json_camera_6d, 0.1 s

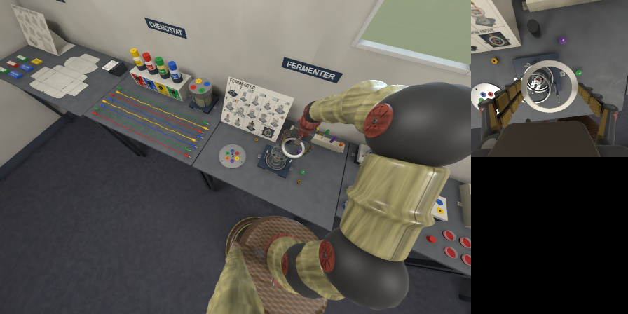R 306 -49 853, 1 43 90, 86 46 -23, 117. Base. Camera 1722, 0 -44 -90
{"arm": {"position": [0.306, -0.049, 0.853], "rotation": [0.518, -0.774, 0.365, 0.855, 0.462, -0.234], "gripper": 0.117}, "base": [0.000, 0.000, 0.000]}

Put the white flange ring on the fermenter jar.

{"arm": {"position": [0.263, -0.046, 0.861], "rotation": [0.531, -0.763, 0.369, 0.848, 0.478, -0.231], "gripper": 0.114}, "base": [0.000, 0.000, 0.000]}
